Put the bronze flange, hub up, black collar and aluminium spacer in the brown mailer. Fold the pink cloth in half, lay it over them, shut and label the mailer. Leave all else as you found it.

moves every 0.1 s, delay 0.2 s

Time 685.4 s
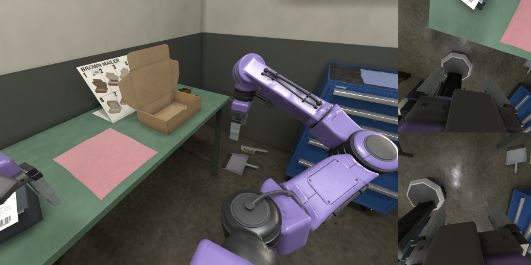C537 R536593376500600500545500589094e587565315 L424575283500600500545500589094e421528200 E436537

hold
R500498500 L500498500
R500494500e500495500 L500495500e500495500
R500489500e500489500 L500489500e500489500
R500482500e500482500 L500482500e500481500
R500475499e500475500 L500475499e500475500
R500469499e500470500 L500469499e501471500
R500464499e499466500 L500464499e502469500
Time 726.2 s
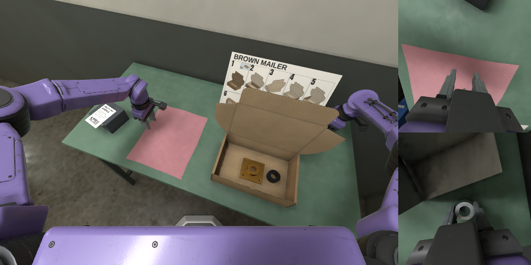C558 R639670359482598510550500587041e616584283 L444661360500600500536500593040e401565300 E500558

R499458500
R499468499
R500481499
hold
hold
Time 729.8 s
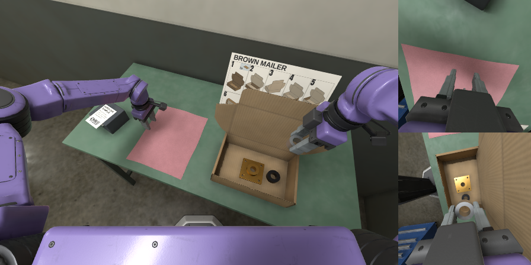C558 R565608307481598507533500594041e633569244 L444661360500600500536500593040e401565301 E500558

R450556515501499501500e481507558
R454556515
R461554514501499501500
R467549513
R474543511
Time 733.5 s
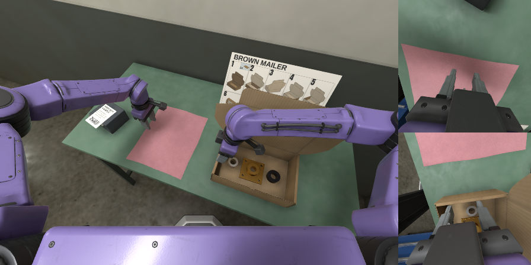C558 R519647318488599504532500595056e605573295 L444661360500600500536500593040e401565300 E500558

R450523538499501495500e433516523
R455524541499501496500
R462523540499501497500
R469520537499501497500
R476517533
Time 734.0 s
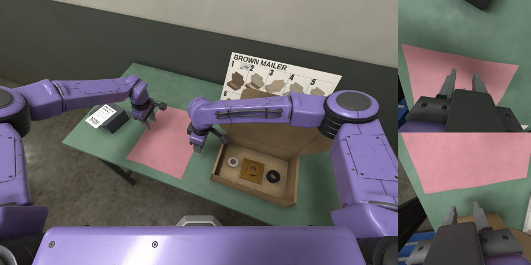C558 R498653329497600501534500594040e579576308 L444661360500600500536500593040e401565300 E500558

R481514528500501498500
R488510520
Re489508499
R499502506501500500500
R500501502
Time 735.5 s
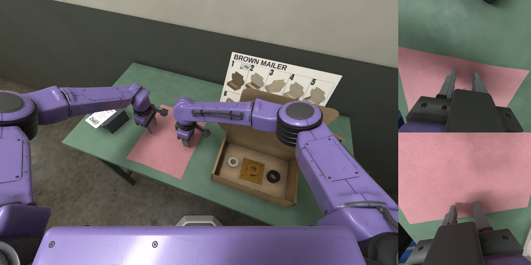C558 R488669342500600500535500594040e560586308 L444670359500600500535500593040e402569301 E500558

hold
hold
hold
R500502500500500500492 L500502500500500500492
R500502500500500500490 L500501500500500500490
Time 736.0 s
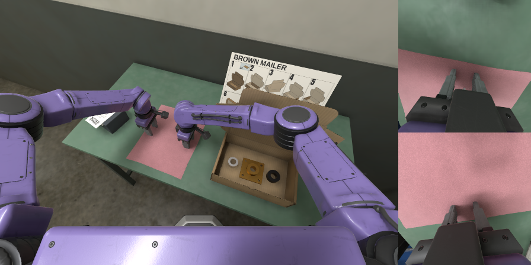C558 R488672343500600501535499594040e559589308 L444673359500600501535499593040e403572302 E500558

R500502500500500500490 L500502500500500500493
R501503501500500500490 L500502501500500500490
R501502501
R501502501500500500492 L500501501500500500491
hold
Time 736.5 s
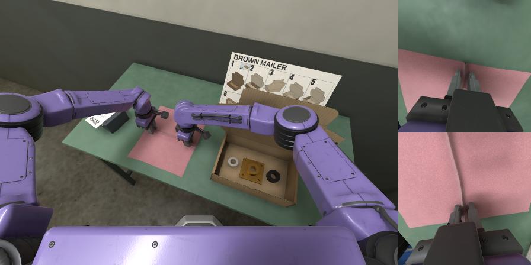C558 R488672342500600500535500594020e559589308 L444672359500600501535500593020e403571302 E500558

R500503500500500500496 L499502500500500500497
R500502500
R500502500500500500495 L499501500500500500495
hold
R500503501 L500502500
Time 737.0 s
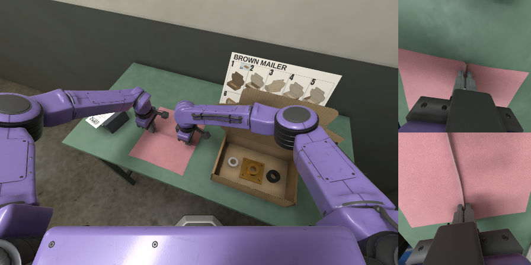C558 R488672342500600500535500594002e559589308 L444672359500600501536499593002e403571302 E500558

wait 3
R501496500 L499496500
R501490500 L499489500
R500483500 L499483500
R500477500 L500476500
R500467499e507483503 L500467500
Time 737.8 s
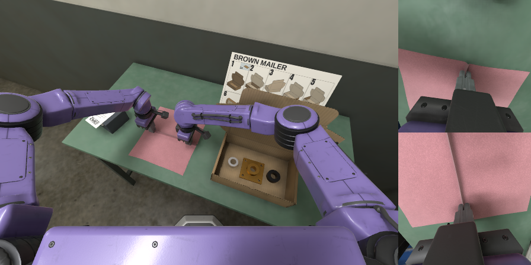C558 R488672342500600500535500594002e559588308 L444672359500600501536499593002e403571301 E500558

R501457499e508479504 L500457499
R500449500e509474504 L500449500
R501445500e510471503 L500445499
R500443500e506469503 L500443499
R500443499e506468502 L500443499
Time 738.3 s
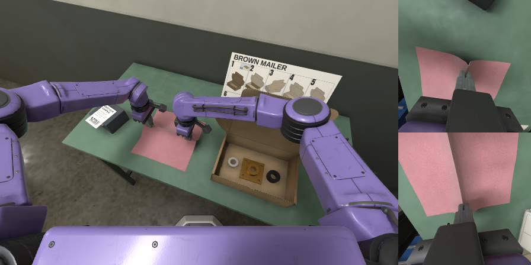C558 R488659342500600501535499594002e562581309 L444659359500600501535499593002e400564299 E500558

R500443499e505469501 L500443500e496482493
R500444499e504470500 L500444499e496474489
R500445497e503470499 L499444498
R498446494e502470498 L498446495
R497450490e501470497 L497450490
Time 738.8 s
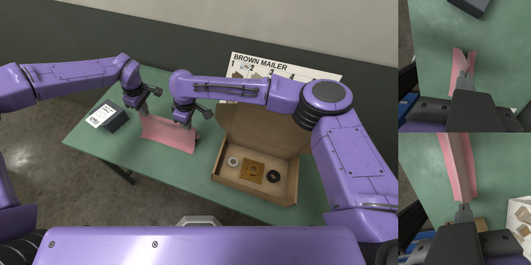C558 R488637342500600501535499594002e565569310 L444638359500600501535499594002e397554295 E500558

R495453486e499473497 L495453486
R494455483e499474496 L493455483
R494459482 L493459482
R495470486 L495470486499500500500
hold
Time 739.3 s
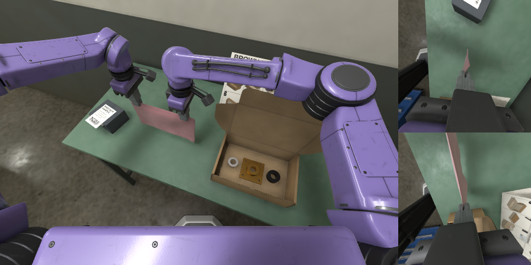C558 R487619339500600501535499594002e566559309 L442619355500600501535499594002e394544289 E500558

R499493496
hold
hold
hold
L500499499
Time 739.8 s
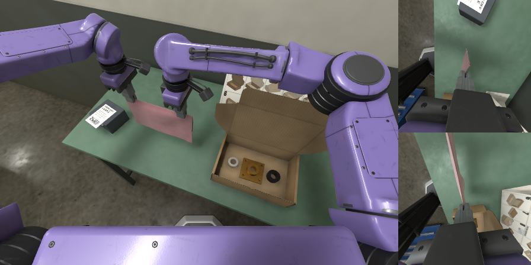C558 R486611335500600500535500594002e565554308 L441611352500600500535500594002e392541286 E500558

hold
hold
hold
hold
hold
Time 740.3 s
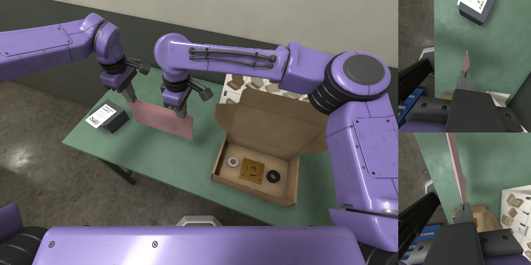C558 R486611335500600500535500594002e565554308 L441611352500600500535500594002e392541286 E500558

hold
hold
hold
hold
hold
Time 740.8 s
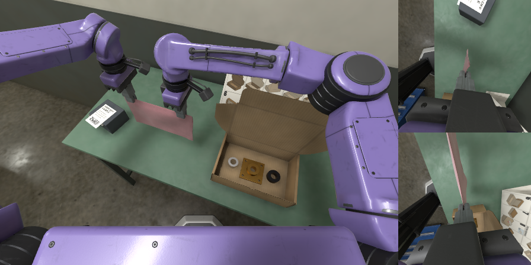C558 R486611335500600500535500594002e565554308 L441611352500600500535500594002e392541286 E500558

hold
hold
hold
hold
hold
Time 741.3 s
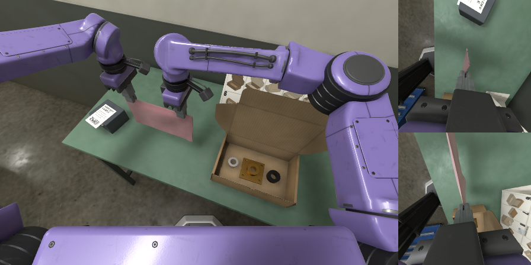C558 R486611335500600500535500594002e565554308 L441611352500600500535500594002e392541286 E500558

hold
B498500497
B494500486
B487500469
R502499499 L502499499 B481501451
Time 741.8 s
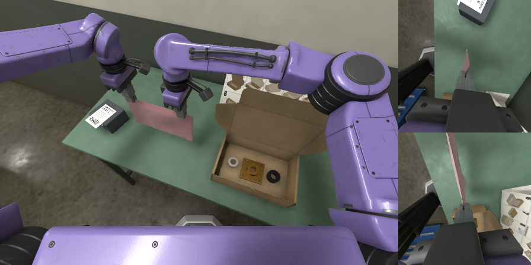C558 R486611335500600500535500594002e565554308 L441611352500600500535500594002e392541285 E500558

B475501437
R504499498 B472502428
R503499499500501500500 L502499499 B470502425
B470502424
B471502431
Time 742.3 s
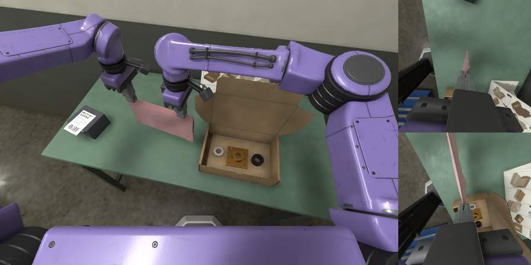C558 R486611335500600500535500594002e565554308 L441611352500600500535500594002e392541285 E500558

R499500499 L499500500 B475502438
B480501452
L499500501 B487501468
R498501501 B493500485
R496501502 L496501501
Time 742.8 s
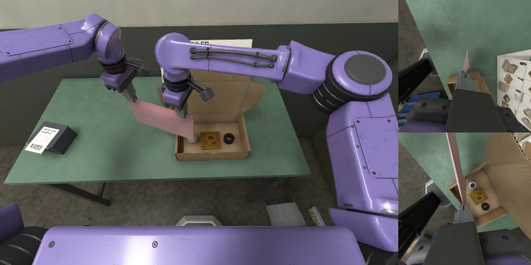C558 R486611335500600501536500593002e565554309 L442611352500600500535500594002e392541286 E500558

hold
hold
hold
R502499499
hold
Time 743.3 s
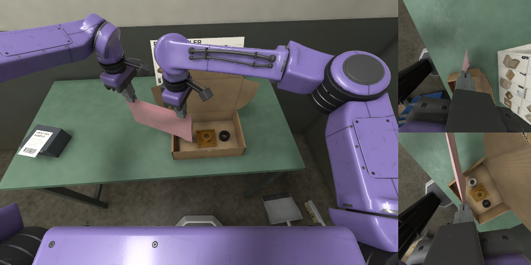C558 R486611335500600500536500593002e565554308 L441611352500600500535500594002e392541285 E500558

hold
hold
hold
hold
hold
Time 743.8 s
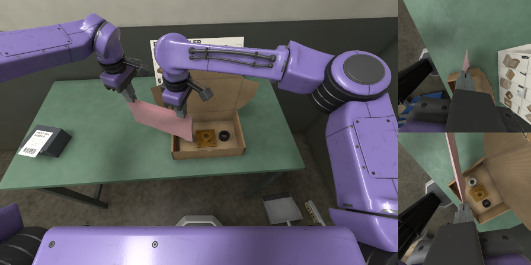C558 R486611335500600500536500593002e565554308 L441611352500600500535500594002e392541285 E500558

hold
hold
R518499508505494498500 L517499498505494498500
R537498516511488496500e533500496 L535498497511489497500
R555497525516484495500e549502493 L551497498516484496500
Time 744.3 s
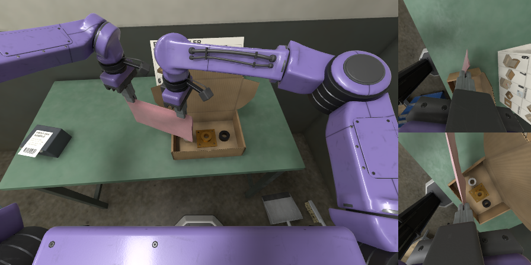C558 R486611335500600500535500593002e565554308 L441611352500600500535500594002e392541286 E500558

R563497530518482496500e557507490 L559497500519482496500
R565498535519481496500e559512487 L561498503519481496500
R564500539519480497500e559517484 L560500507519481496500
R560501544519480497500e556522482 L558501512519481497500
R558503548519481498500e552526480 L557504517520481498500
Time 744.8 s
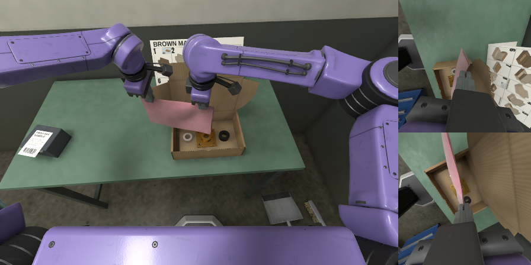C558 R505610345502598521515479597002e580555306 L459610352501598521515479597002e394540288 E500558

R552510549521486499500 L552510525522485499500
R546519548523490500500 L546519532523490500500
R533535542522495501500 L534534533522495500500
R521550535519497501500e518536489 L522550530519498500500e525512518
R509563524514499501500e507538494 L510563523514499500500e523531522
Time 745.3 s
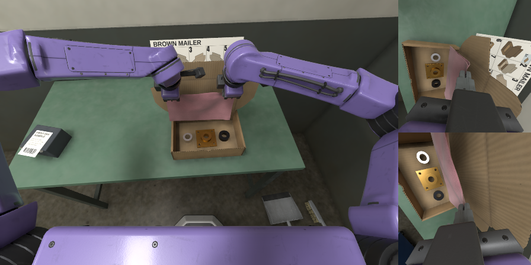C558 R524613361498591542496457590002e599564299 L477613359497590543496457590002e409538296 E500558

R503568513e502536497 L504568513
R501561496500500500500e500527498 L502561498500500500500
R501549481493500499500 L502549482493500499500
R502536467487500499500 L502535468487500499500
R502527459484500499500 L502527459484500499500
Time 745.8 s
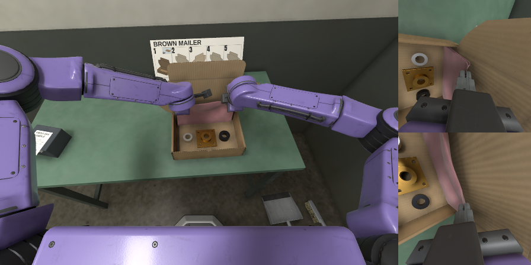C559 R530636369496582557494443582002e604577296 L484636366495582556494443582002e419548304 E500558

R502524455482500499500e505503496 L502524456482500499500
R503524455481500499500 L502524455482500499500
R503526456481500499500 L503525457482500499500
R503526457481500498500 L503526457482500498500
R503528458482500498500 L503527458482500498500
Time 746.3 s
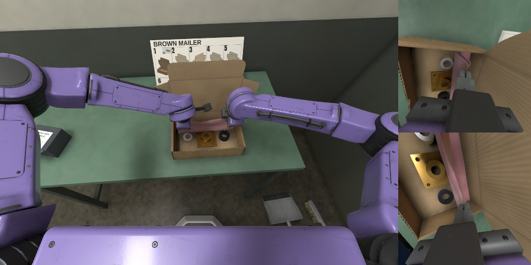C558 R531646355497592539493461592002e605579295 L484647351497592539493461592002e418553306 E500558

R503529459482500498500e501508498 L502529460482500498500
R502533462483500499500e499514498 L502533463483500499500
R502533467484500499500 L502534468484500499500
R502526477488500499500 L502526477488500499500
R501515488493500500520 L501515487493500499520
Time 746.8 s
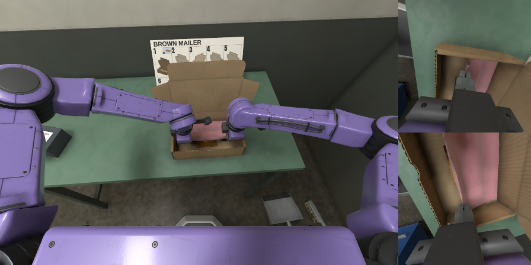C558 R532658340499599517493483598002e605581294 L485658336499599517493483598002e417559307 E500558

L501506494
R500502498
hold
L500500500
hold
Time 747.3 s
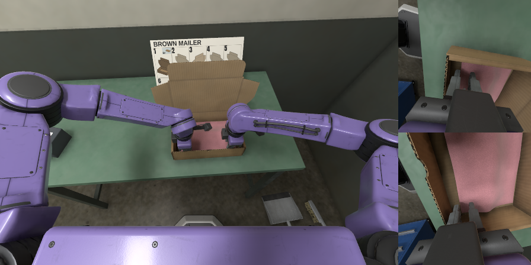C558 R532663335499600509493491599022e605584294 L486663332499600509493491599022e418563307 E500558

hold
hold
R500490500 L500490500
R500479500 L500479500
R500462500 L500462500
R500452500e504478500 L499449500
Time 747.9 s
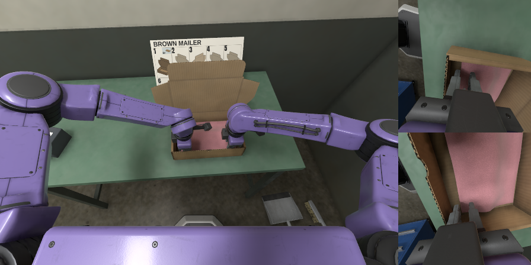C558 R532663335499600509493491599022e605584294 L486663332499600509493491599022e418563307 E500558

R500458499e503481500 L493441503499500496500
Re503490499 L486438508499501492500
L478439513499501488500
L471441517499501487500
R499499501 L466445520498500487500
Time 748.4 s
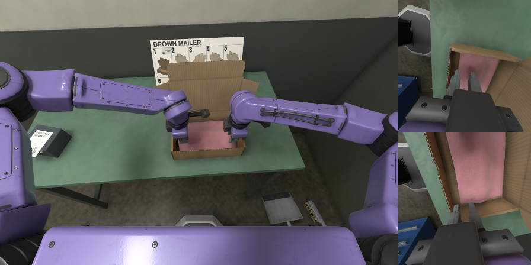C558 R532648335499600509493491599022e606577294 L483643333504600509493492599022e411554304 E500558

L463448523498500487508
L462451526498500488500
R500500500 L460453530499501488500
L460457534499501488500
L460460537499501488500
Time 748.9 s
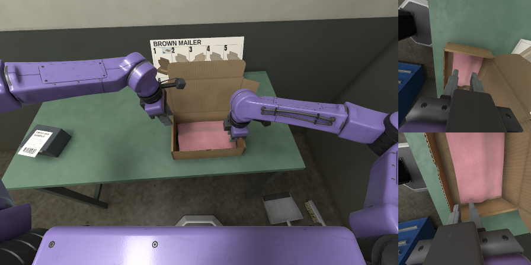C558 R532648335499600509493491599022e607577294 L471622341521598507492495600030e394550292 E500558

L462465541499500487500
L465471544499500487500
L472480545499500487500
L479490544499501488500
L490501539499501488500
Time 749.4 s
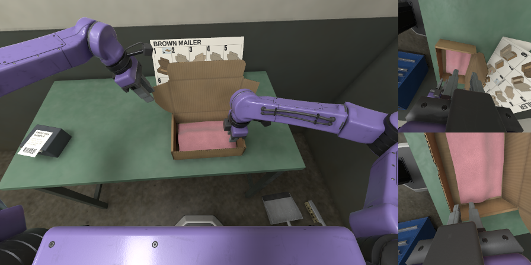C558 R532648335499600509493491599022e607577294 L457608356537593505492498600030e387551286 E500558

R501497501 L498509531499500490500
R507479505499500500500 L502510520500500493500
R515459510498500501500
R523442517e513476490 L501502504501500498500
R528436521498500501500e513475489 Le499500499
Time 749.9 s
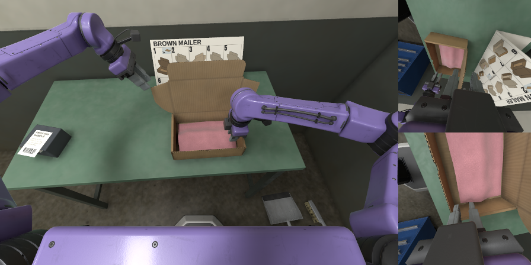C558 R533645336499600509493491599022e607576293 L453609368549587503493500600030e390556290 E500558

R531437528498500501500e508477492
R532440533497500501508e505477494
R532443540497500502500e499479499
R531445545497500502500e493480504
R528450550497500502500e486483510 L500500500
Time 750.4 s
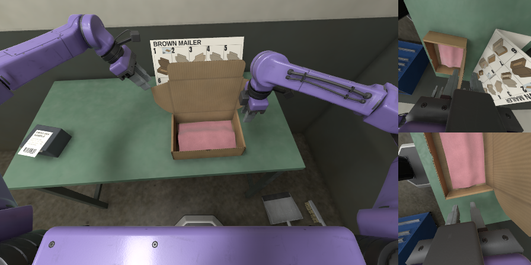C558 R544623345498600506493494600030e611567290 L453609369550587504493500600030e390556291 E500558

R525456553e478486517
R519466554498500502500
R514478553498499502500
R507493547498500502500
R503504539498500501500
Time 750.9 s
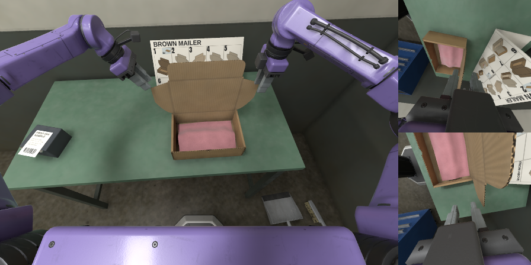C558 R553606364495600502493498600030e606561294 L453609369550587504493500600030e390557291 E500558

R500508525
R500507514
R500504505
hold
hold
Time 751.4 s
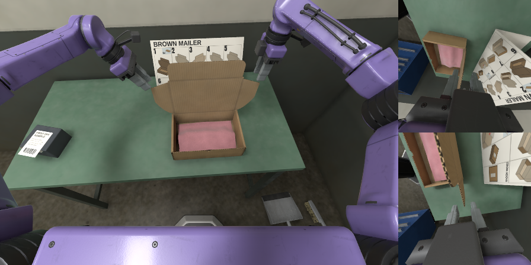C558 R555606376493600499493500600030e595561301 L453610369550587504493500600030e391557291 E500558

hold
R498517500 L508515500
R496534500e502518501 L516530500
R496546500e503523500 L523540500
R497547500e503524500 L523540501
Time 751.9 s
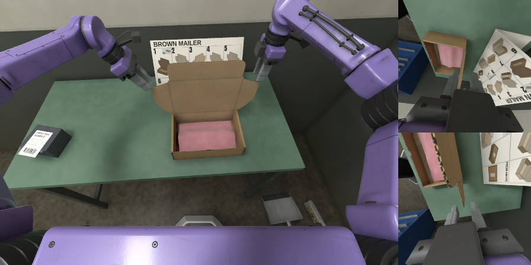C558 R555608376493600500493500600030e595561301 L454611369550587504493500600030e391557291 E500558

R498536500 L519531501
R498524499 L512521500
R498512499 L506511499
hold
hold
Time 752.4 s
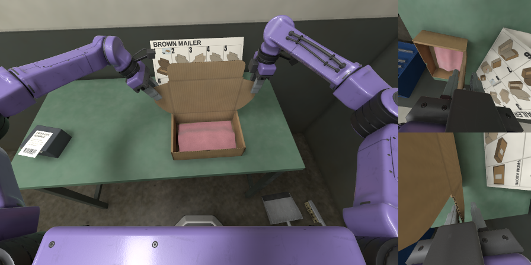C558 R553623376493600499493500600030e595569301 L461624369550587504493500600030e393562294 E500558

R500501500500500500477 L501501500500500500477
hold
hold
hold
hold
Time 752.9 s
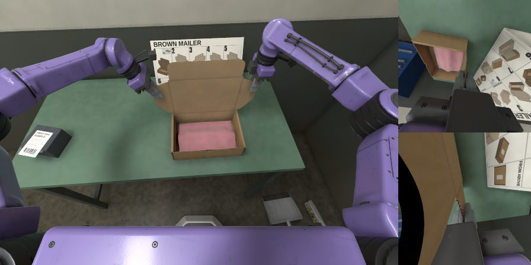C558 R553623376493600499493500600007e595569302 L462625369550587504493500600007e394562295 E500558

R501500501500500501497 L500500500500500500497
hold
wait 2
R501500498500509501500 L501500497500493500500
R500500494500516501500 L501500495500485500500
R500500491500523500500 L502500492501478500500
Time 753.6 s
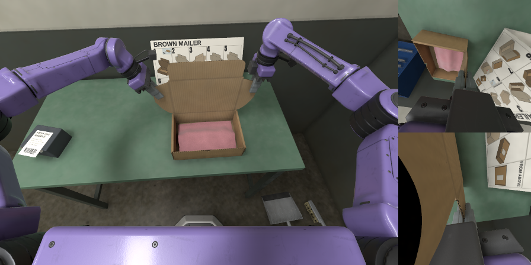C558 R553623376493600499492500600006e595570302 L462625369550587503492501600006e394562295 E500558

R499500489500526501500 L502500491501475500500
R498500488500528501500e513497492 L503500491501474500500
R498500488500528501500 L504500491500473500500
R497500489500528500500 L504500491500473499500
R496500489500528500500 L505500491499473499500
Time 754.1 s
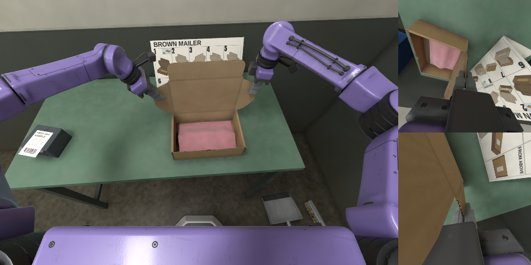C558 R553623373493600501516500599006e599568300 L462625367547587516468500595006e389561291 E500558

R495500489500528500500 L506500492499474500500
R494500489499528500500 L506500492499474500500
R493500490499528500500e504494496 L507500493500474500500
R493500490499527500500e503495497 L507500493500473500500
R492500490500527500500e502494498 L508500493499473500500
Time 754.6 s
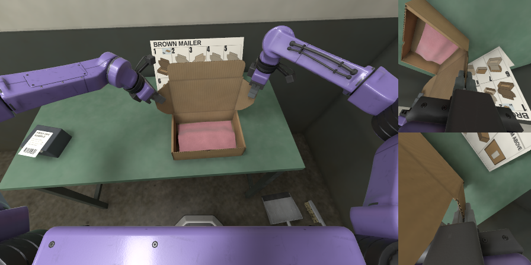C558 R551623368494600504550499587006e602565297 L464624364539586531437500578006e386557287 E500558

R492500491500527500500e502495498 L508500493499473500500
R491500491500527500500 L508500494499474500500e511492508
R490500492500527500500 L509500494500474500500
R490500492500527501500 L509500495500474500500
R489500492500527501500 L509500495500473500500
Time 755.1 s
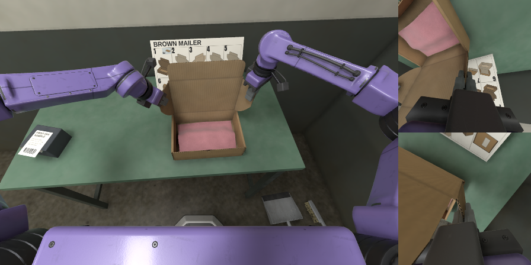C558 R548623365496600506577499564006e604563296 L467624361526586544414500552006e389553288 E500558

R489500493501527501500 L510500495500473500500
R489501493502527501500 L510501495501473500500
R488502492503526501500 L510502494503474499500
R489503490506526502500e503495497 L510503493505475499500
R489504488508524503500 L510504490508476499500
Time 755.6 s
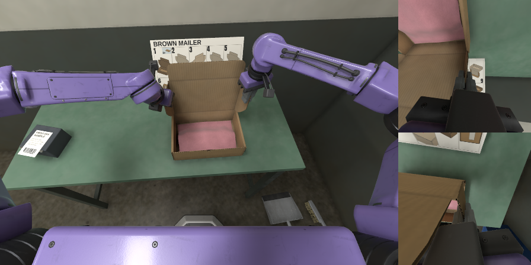C558 R544623362497600509594500534006e603560296 L470624360509585551402500519006e395550293 E500558

R491507487511522503500 L509506488511478499500
R494510483516516503500 L507509485515484499500
R497514480520510503500 L506512481520490500500
R500517478523504503500 L504515479523496501500
R502520478524500502500e528515477 L503517478524500502500
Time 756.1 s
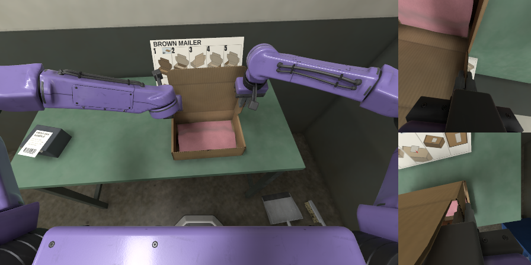C558 R541625359499598519600500505006e605558294 L473625357494580560400500490006e404548298 E500558

R503522479525498502500e525520478 L502519480524502503500
R503524480525497501500e522525480 L501521481524503503500
R503526482524496500500 L501523483524504504500
R503525484522496499500 L501523485523504504500
R502520488515497499500 L501518489516503503500
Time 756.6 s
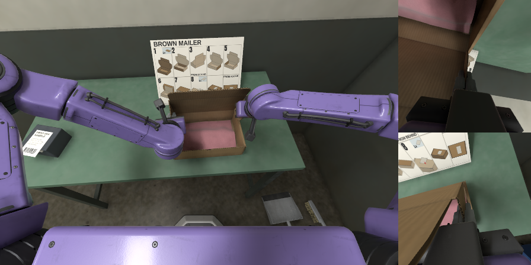C558 R541632351497585553600503502007e616563285 L474631348490554584401503487006e415547303 E500558

R501512492508498500500
R500506496 L501506498502501501500
hold
hold
hold
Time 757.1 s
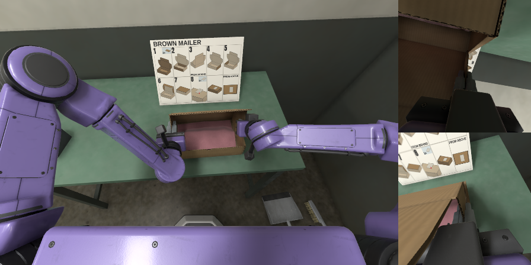C558 R542638346495571571600502506006e619570281 L474636344492533594400502491006e431551307 E500558

L500502500498501500518
L501503499
hold
L500502496
L501506484
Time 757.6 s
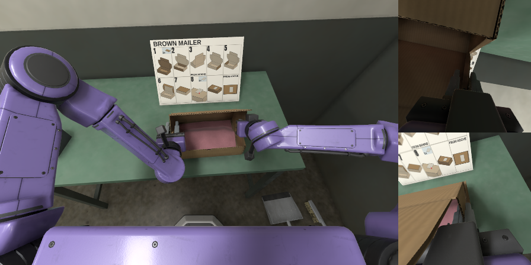C558 R542638346494570571600502506006e619570281 L474637344492534594400501491024e431551307 E500558

L502512470499500501500
L503518458
L500519456499501502500
L482514471498507506500
L462506492496513511500e480482495
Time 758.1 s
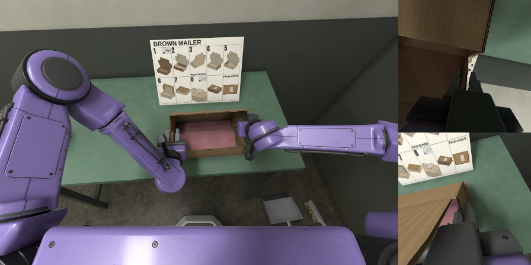C558 R542638346494571571600502506006e619570281 L475641335493535593400501492024e435553308 E500558

L450493514494520515500e450460484
L448481528493524518500e435443471
L460468536494527519500e435432458
L473456538494528519500e445428445
L490446536496529519500e461429438
